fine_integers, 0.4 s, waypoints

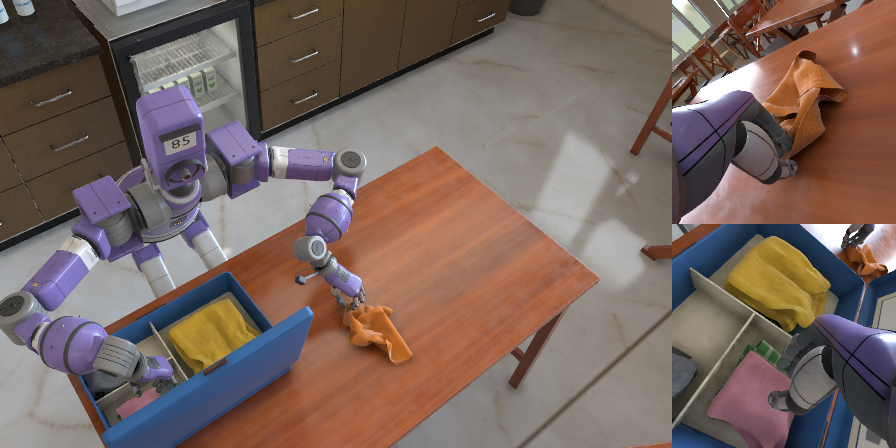R 484 -307 127, 0 -34 -94, 0 94 -34, 30, tips 15 24 124, 21 69 125, 4 69 125, -13 70 122. L 526 261 17, 8 5 -100, -83 -54 -9, 12, tips 15 -33 124, 21 -61 125, 4 -59 126, -13 -60 122. Base. Camera 1219 -365 1486, -50 41 -77, 60 80 3
48444,-30745,12699,-10,-30921,5400,2995,1461,2436,12426,2114,6929,12527,422,6933,12550,-1293,6955,12152,52563,26149,1739,-26924,14584,-677,1168,1511,-3306,12426,2067,-6067,12528,374,-5880,12561,-1262,-5996,12175,0,0,0

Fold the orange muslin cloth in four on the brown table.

48443,-30774,12668,-10,-30920,5400,2994,1476,2473,12428,2110,6965,12525,425,6942,12473,-1290,6962,12149,53065,26395,1649,-26889,14610,-698,0,1519,-3954,12427,2067,-5279,12533,374,-4945,12562,-1262,-5185,12176,-19,20,0
